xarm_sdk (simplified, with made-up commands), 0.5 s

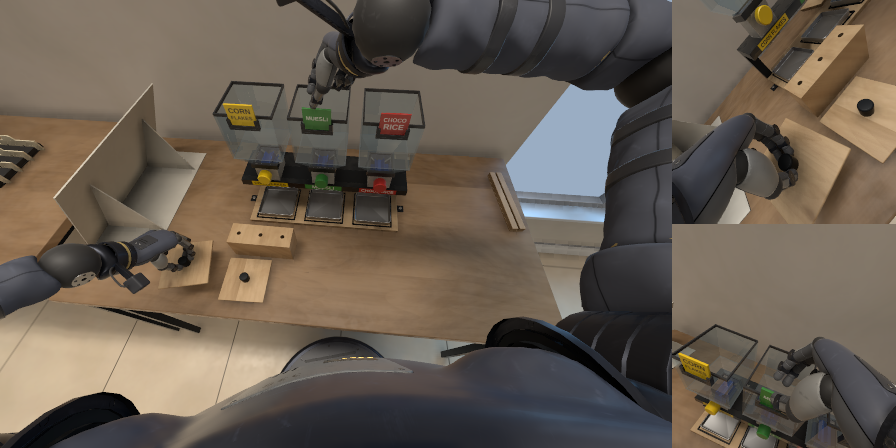R 543 -43 1151, 22 39 -89, 97 -22 14, 14, tips 15 32 124, 24 61 125, 6 61 125, -10 40 66, -21 39 59. L 425 330 824, 0 1 -100, -85 53 0, 16, tips 15 -31 124, 23 -63 125, 6 -62 124, -9 -40 60, -21 -40 54. Base. Camera 118 -11 1406, 52 -8 -85, -16 -99 0
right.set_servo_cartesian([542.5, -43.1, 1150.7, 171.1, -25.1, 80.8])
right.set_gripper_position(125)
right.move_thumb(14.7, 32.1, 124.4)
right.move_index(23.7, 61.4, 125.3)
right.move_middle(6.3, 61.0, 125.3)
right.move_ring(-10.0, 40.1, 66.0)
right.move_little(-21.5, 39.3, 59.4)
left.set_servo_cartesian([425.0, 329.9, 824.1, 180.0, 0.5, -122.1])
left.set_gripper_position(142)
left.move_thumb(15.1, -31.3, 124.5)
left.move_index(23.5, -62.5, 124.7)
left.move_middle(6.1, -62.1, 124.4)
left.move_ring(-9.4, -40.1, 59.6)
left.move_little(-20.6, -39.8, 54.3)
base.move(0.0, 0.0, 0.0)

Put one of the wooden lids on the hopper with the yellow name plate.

right.set_servo_cartesian([542.6, -43.4, 1150.7, 171.2, -25.1, 80.8])
right.move_thumb(14.7, 31.4, 124.5)
right.move_index(23.7, 61.3, 125.3)
right.move_middle(6.3, 61.1, 125.3)
right.move_ring(-10.0, 40.6, 65.6)
right.move_little(-21.2, 39.3, 59.5)
left.set_servo_cartesian([455.5, 296.0, 930.2, 179.8, -0.1, -124.1])
left.set_gripper_position(11)
left.move_thumb(16.1, -42.4, 121.0)
left.move_index(22.6, -57.3, 123.0)
left.move_middle(6.0, -56.8, 122.0)
left.move_ring(-10.4, -41.1, 56.6)
left.move_little(-21.1, -40.9, 51.5)
